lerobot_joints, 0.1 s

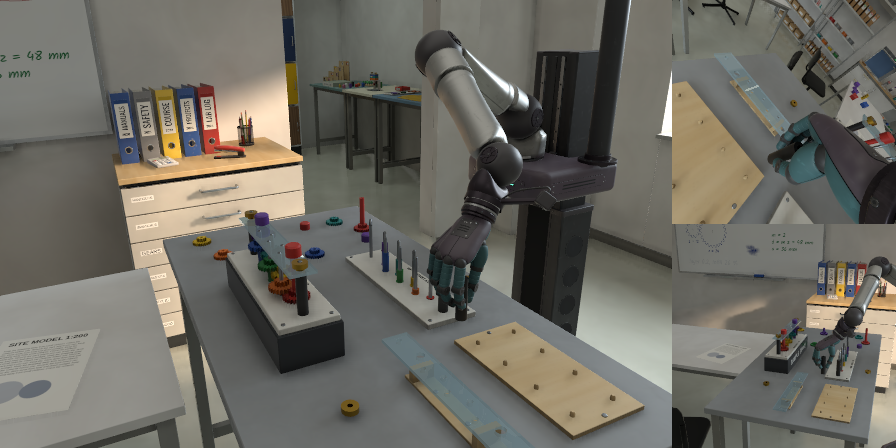R joints -12 61 51 83 84 -47 -96, 544 414 106, 0 0 -100, 95 31 0, 12, tips 15 34 124, 21 61 125, 4 61 125, -12 56 122, -27 58 110. Torso joints 754. Base. Camera 1060 1052 532, -39 -86 -34, -91 42 -4
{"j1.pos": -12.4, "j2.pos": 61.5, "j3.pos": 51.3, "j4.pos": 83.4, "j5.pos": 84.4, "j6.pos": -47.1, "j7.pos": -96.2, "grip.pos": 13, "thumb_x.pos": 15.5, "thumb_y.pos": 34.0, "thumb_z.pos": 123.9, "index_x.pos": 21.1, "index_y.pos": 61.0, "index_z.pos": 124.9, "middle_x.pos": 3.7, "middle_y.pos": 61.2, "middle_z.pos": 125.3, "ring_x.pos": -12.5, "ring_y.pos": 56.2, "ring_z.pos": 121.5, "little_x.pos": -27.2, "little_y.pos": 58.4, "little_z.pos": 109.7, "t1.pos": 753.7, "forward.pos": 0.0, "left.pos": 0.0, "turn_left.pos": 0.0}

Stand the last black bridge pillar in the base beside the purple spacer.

{"j1.pos": -3.1, "j2.pos": 54.9, "j3.pos": 52.4, "j4.pos": 94.5, "j5.pos": 84.4, "j6.pos": -43.7, "j7.pos": -94.8, "grip.pos": 0, "thumb_x.pos": 15.0, "thumb_y.pos": 42.0, "thumb_z.pos": 121.9, "index_x.pos": 20.5, "index_y.pos": 57.3, "index_z.pos": 123.9, "middle_x.pos": 4.4, "middle_y.pos": 57.3, "middle_z.pos": 124.1, "ring_x.pos": -12.5, "ring_y.pos": 56.1, "ring_z.pos": 121.5, "little_x.pos": -27.1, "little_y.pos": 58.4, "little_z.pos": 109.7, "t1.pos": 753.7, "forward.pos": 0.0, "left.pos": 0.0, "turn_left.pos": 0.0}
